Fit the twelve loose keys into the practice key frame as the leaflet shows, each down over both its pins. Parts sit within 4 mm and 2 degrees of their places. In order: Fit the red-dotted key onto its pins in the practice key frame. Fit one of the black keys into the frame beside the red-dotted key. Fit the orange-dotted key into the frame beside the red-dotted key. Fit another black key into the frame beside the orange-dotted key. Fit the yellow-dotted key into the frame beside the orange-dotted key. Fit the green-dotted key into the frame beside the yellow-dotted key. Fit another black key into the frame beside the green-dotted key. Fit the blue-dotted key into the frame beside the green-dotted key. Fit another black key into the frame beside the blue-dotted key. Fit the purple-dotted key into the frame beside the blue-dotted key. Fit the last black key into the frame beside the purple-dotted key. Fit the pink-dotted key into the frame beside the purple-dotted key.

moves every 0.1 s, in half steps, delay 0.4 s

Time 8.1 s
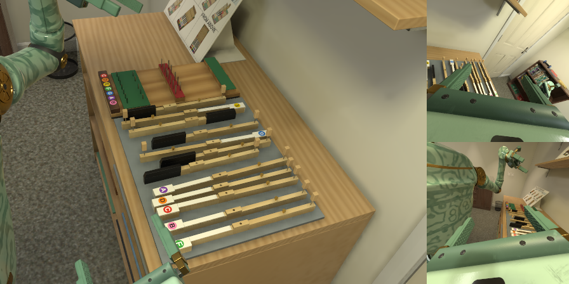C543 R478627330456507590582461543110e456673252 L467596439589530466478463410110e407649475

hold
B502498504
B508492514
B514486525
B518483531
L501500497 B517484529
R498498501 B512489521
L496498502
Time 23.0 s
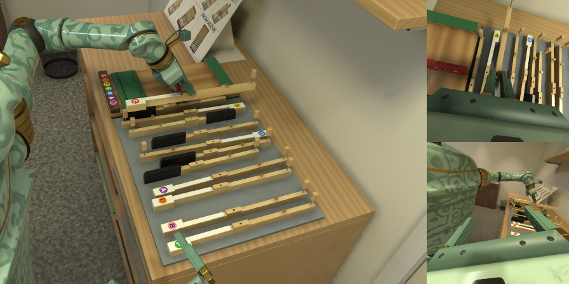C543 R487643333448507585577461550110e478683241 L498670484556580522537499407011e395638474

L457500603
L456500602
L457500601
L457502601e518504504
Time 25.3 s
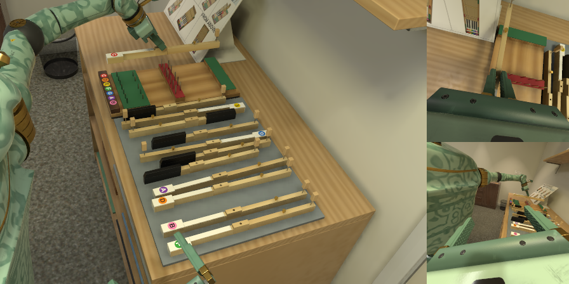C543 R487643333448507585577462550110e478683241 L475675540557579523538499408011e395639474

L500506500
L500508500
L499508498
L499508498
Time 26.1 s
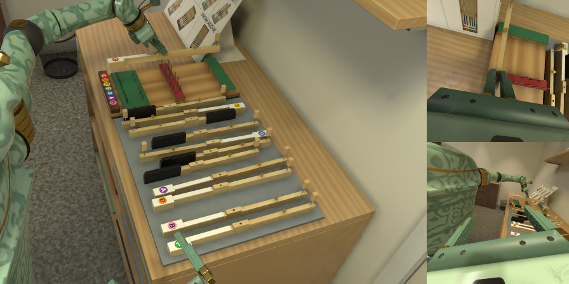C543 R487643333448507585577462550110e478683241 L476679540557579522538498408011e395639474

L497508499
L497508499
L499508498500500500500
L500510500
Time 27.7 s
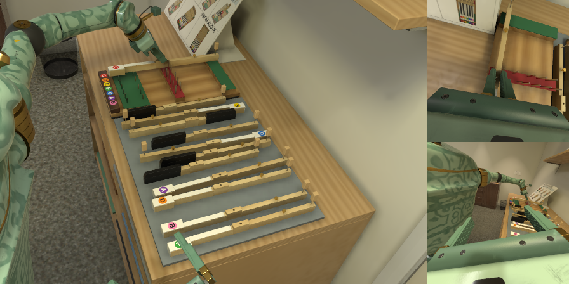C543 R487643333448507585577462550110e478683241 L476687540556580522538498408014e396639474

hold
L498472496
L501450488500500500506
L511452456501500497500e473502496
L522470421e459504490
L527488399501498497500e453506488
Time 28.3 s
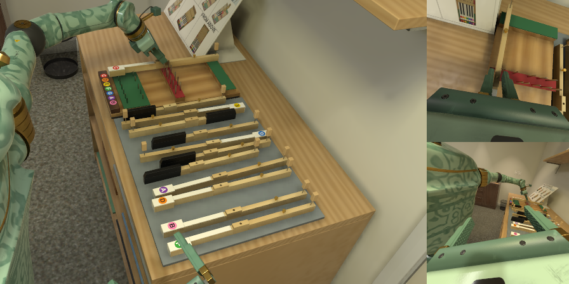C543 R487643333448507585577462550110e478683241 L476687540556580522538498408018e396639474

L529502391501498497500e463504490
L529508391500500496500e470504491
L529512391501500497500e478502493
L528516393501500497500e491500496
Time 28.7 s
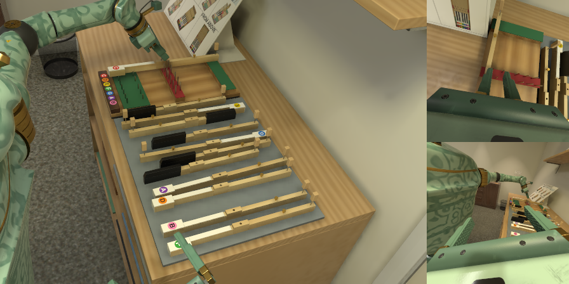C543 R487643333448507585577462550110e478683241 L479678529557579523539499408024e388639472

L527520399e497500499
L520532425499502498500
L512532453
L502526479
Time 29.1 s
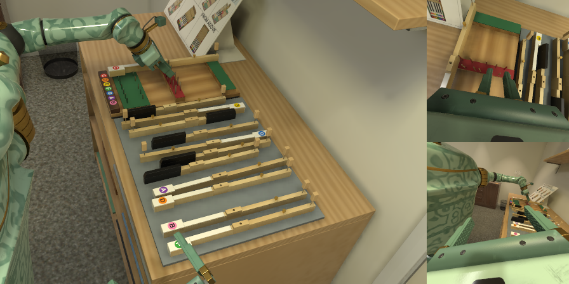C543 R487643333448507585577462550110e478682241 L484680509558578525540499408024e384640471

hold
L501500497
hold
L497500499
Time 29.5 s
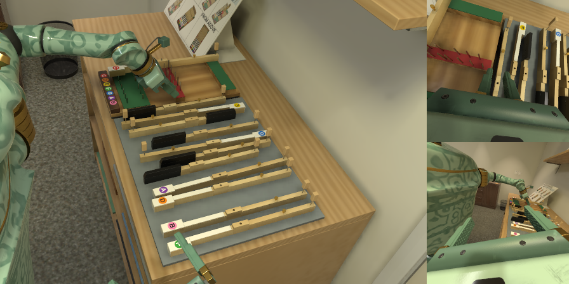C543 R486643333448507585577461550110e478683241 L488686492559577525540499408024e384640471

L498512501
L499524498498498501500
L501528497
L499528498
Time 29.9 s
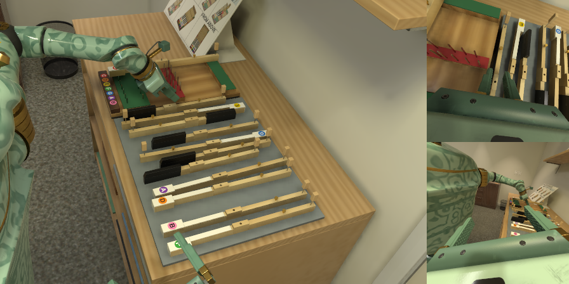C543 R487643333448507585577461550110e478683241 L488687492559577525539499408024e384640471

L497524499
L498516501
L500508500
hold
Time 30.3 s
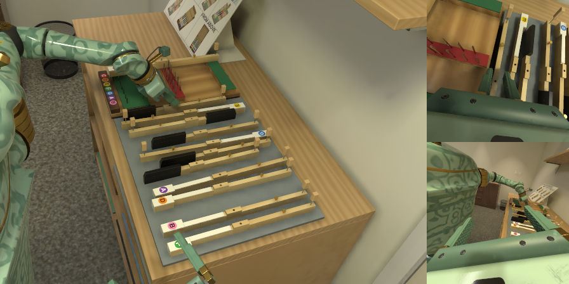C543 R487643333448507585577462550110e478683241 L488692492558578524540499409024e385640471

hold
L499498498499500498476
hold
hold
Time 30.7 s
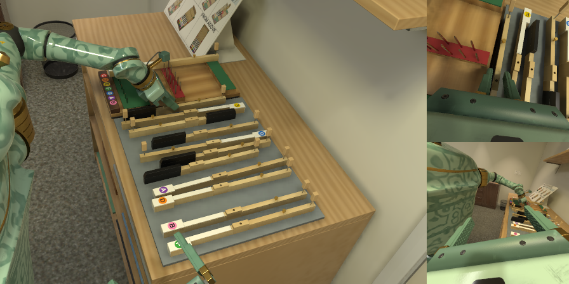C543 R487643333448507585577462550110e478683241 L488695492558577525540499409024e385640471

hold
L498498501
hold
hold
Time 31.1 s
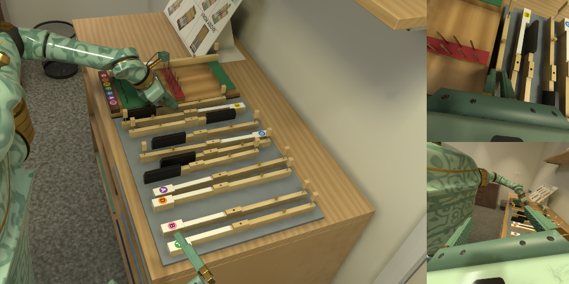C543 R487643333448507585577462550110e478683241 L488695492559577524540498409011e385640471

hold
L500474500
L500444500
L498416501
L497404508e497500499
L496410536502502499500
L494428566
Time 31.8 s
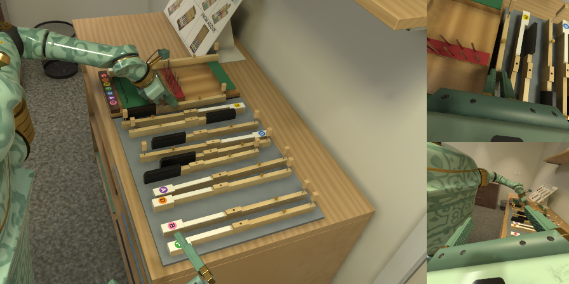C543 R487643333448507585577462550110e478683241 L488690492559577524540498409011e384640471

L492458590503500496500
L490482602503500496500
L487496610
L487502610501500497500e532502510
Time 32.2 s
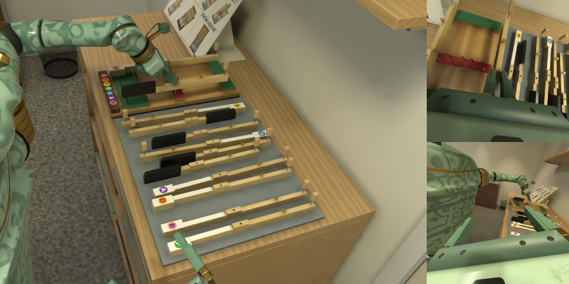C543 R487643333448507585577462550110e478683241 L487672499559577524539498408011e385639471

L488506607503500496500e537506510
L489510600
L490520577
L493528548
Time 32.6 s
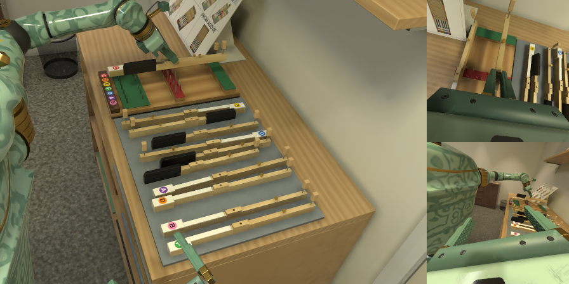C543 R487643333448507585577462550110e478683241 L485670521561576523538497408011e390638473

L496520522
L496508506
hold
hold
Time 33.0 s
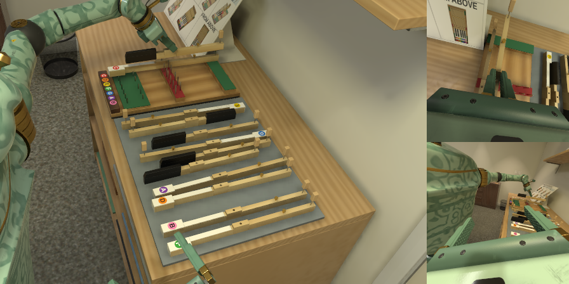C543 R487643333448507585577462550110e478683241 L484674537562575523538498407011e397639474

hold
L498502501502500499500
L497506504503500496500
L496508505
L494508505501498497500
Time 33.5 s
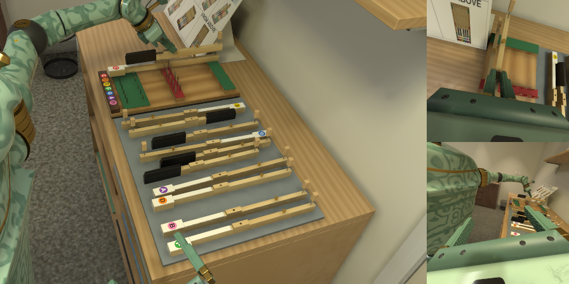C543 R487643333448507585577462550110e478683241 L484675538562575524538498408011e397639475

L496506502501498497500
L498504501
L500506500
L500508500
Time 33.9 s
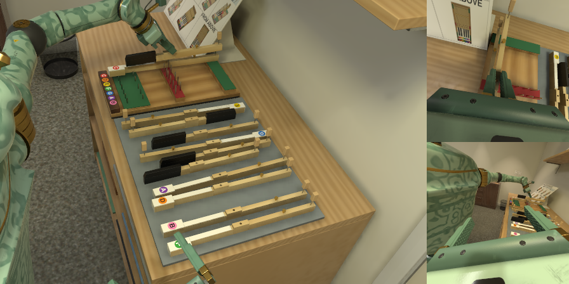C543 R487643333448507585577462550110e478683241 L483677538563574525538498408011e397639474

L499510498
L499510498501500502500
L499508498499500503500
L500508500499502503500
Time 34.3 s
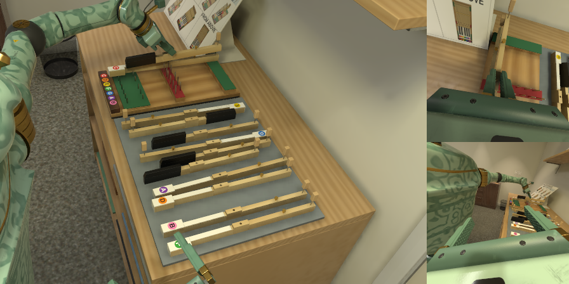C543 R487643333448507585577462550110e478683241 L483679539564573526539498408011e396639474

L500510500
L500510500
L498508501499500503500
L497508499
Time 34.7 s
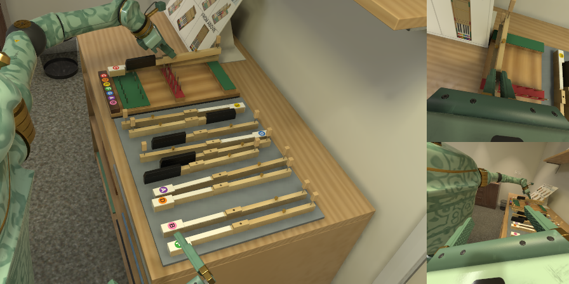C543 R487643333448507585577462550110e478683241 L483681539562574525539499408011e397639474

L499510498
L500510500
L500510500499500503500
L500510500
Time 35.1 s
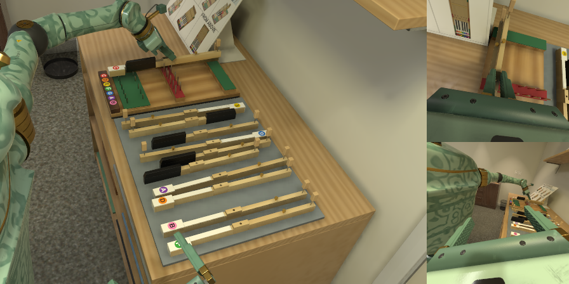C543 R487643333448507585577462550110e478683241 L483683539561575525538499408011e398639475

hold
L497500499
L497498499500500500500
hold
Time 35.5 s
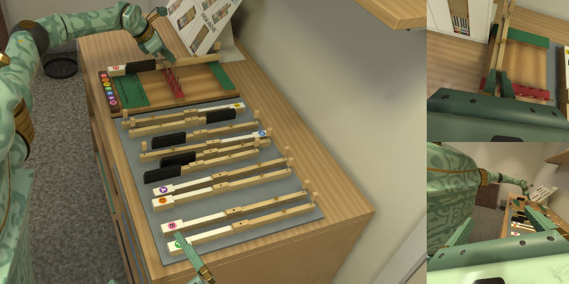C543 R487643333448507585577462550110e478683241 L483686539560576524538499408011e399639475

L500498500500500500510
L500498500500500500507
hold
hold
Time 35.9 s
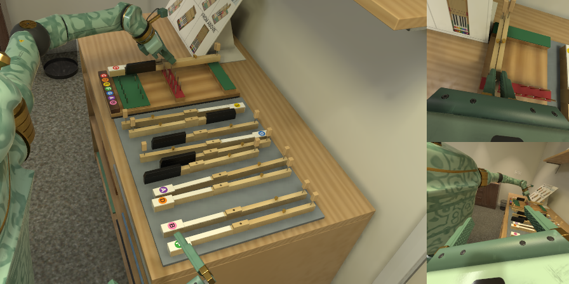C543 R487643333448507585577462550110e478683241 L483686539560576524538499408011e399639475

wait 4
L497498499
hold
hold
hold
L501474497
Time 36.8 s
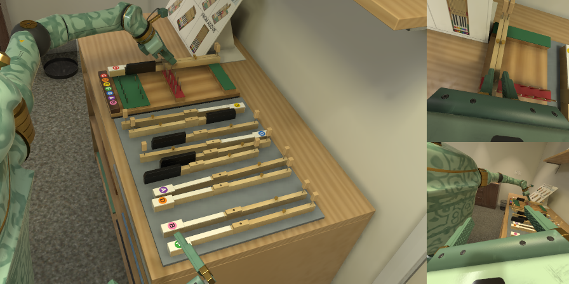C543 R487643333448507585577462550110e478683241 L483686539560576524538499408018e399639475

L503452487500500500505
L512454453
L524468420498500501500
L531484403e470504495
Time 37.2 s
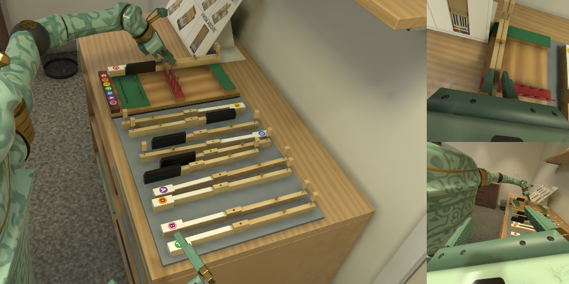C543 R487643333448507585577462550110e478683241 L483684539560576524538499408018e399639475

L532496396e480506497
L533504393498500501500e485506497
L533506393
L533504393499502503500
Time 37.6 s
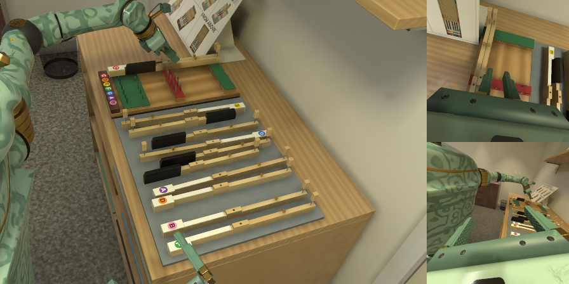C543 R487643333448507585577461550110e478683241 L487677525560577524538499408023e393639474

L533504393
L533502393
L533504393498500501500
L533504393496500502500
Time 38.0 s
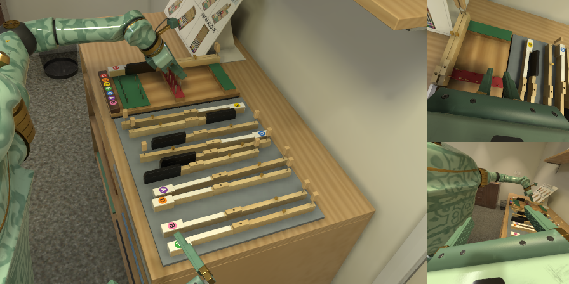C543 R487643333448507585577462550110e478683241 L494678503559577524539499408023e392639473

L534504395
L533502393
L533502393499502503500
L531502394
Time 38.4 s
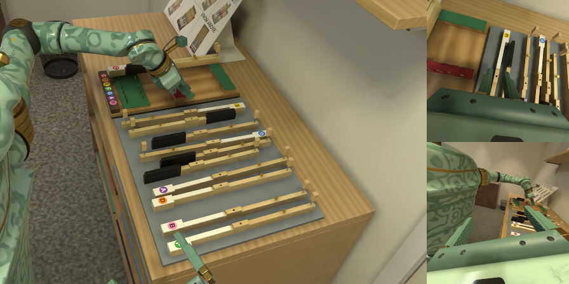C543 R487643333448507585577462550110e478683241 L501679481558578524539499408023e397638474

L531504394
L531504394498500501500e589494494
L534504395e598492485
L534500395499500503500e604492478
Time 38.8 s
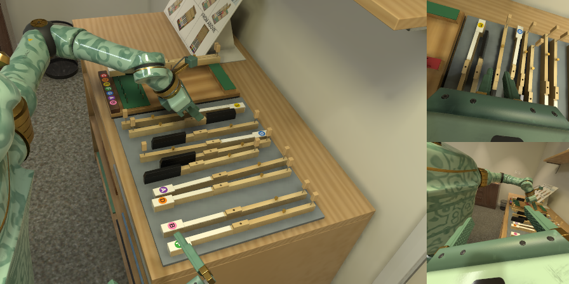C543 R487643333448507585577462550110e478683241 L508680459557579523538500408023e411638476

L531504394e604496471
L530508397e604496462
L529516404
L520524429
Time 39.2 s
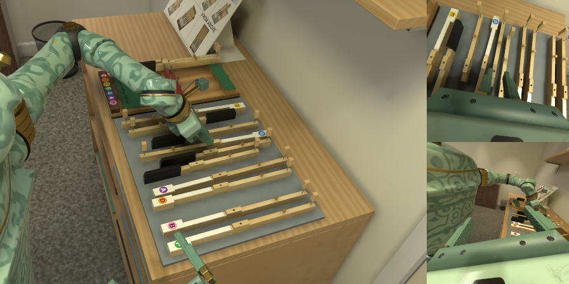C543 R487643333448507585577461550110e478682241 L514681437556580523539499408023e430637473

R497498499 L511530456
L503522480
L501508493
hold
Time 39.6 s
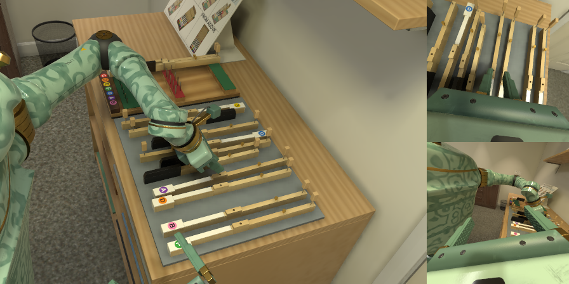C543 R487643333448507585577462550110e478683241 L520683419555580523539500408023e446637467

hold
L500512500
L500524500
L500530500
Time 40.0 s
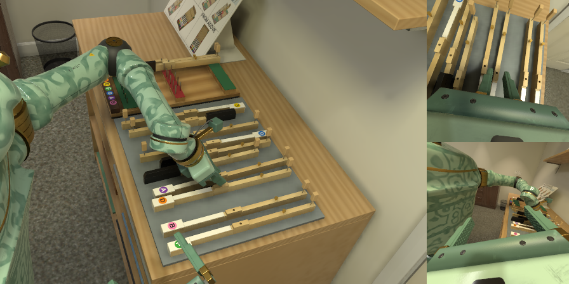C543 R487643333448507585577462550110e478683241 L521687415555580523539500408023e452639463

L497528499
L497522499
L497516499
L500508500
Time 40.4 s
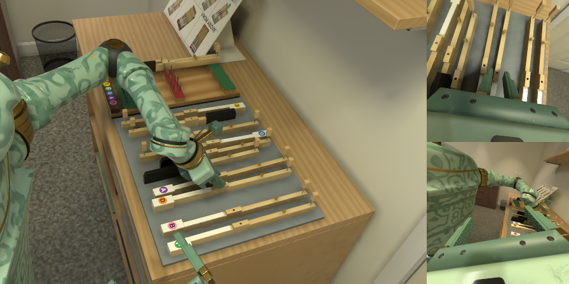C543 R487643333448507585577462550110e478683241 L521690415555580523539500408023e452640463

L500502500498500501500
hold
L498498501500500500477
hold
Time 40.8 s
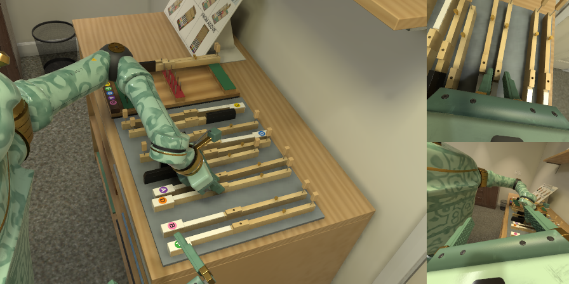C543 R487643333448507585577462550110e478683241 L521695415555580523539500408023e452642463

hold
hold
hold
hold
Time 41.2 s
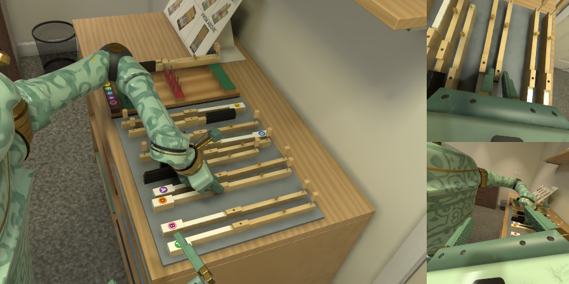C543 R487643333448507585577462550110e478683241 L521695415555581522539499408011e452642463

L500474500
L500446500
L498416501
L496404506
L487408531
L476426558501500497500
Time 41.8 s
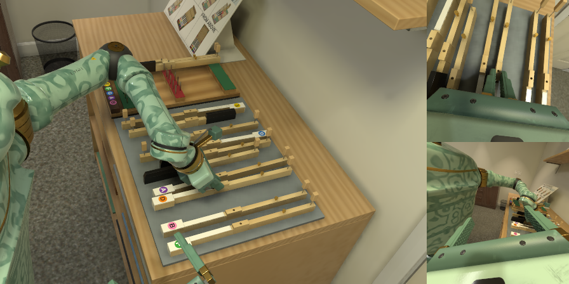C543 R487643333448507585577462550110e478683241 L521690415555581522538499408011e452640463

L466454583
L462480596
L459494600
L459498600
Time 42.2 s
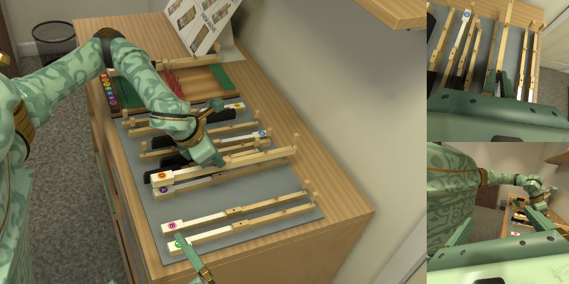C543 R487643333448507585577462550110e478683241 L518672421555580522538499407011e445633467

L459500600502498499500
L460500602
L460500602
L457500601
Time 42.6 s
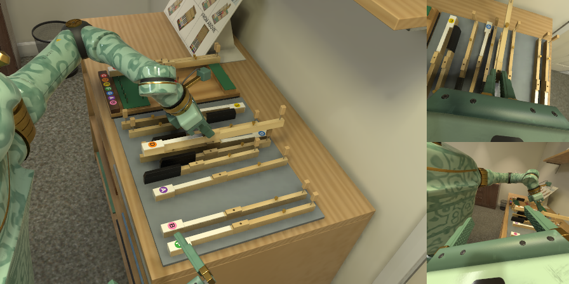C543 R487643333448507585577462550110e478683241 L511670441556580522538499407011e424635474

L457500601501498497500
L457498601e428512492
L459500600e439516491
L460500602502500499500e452514489
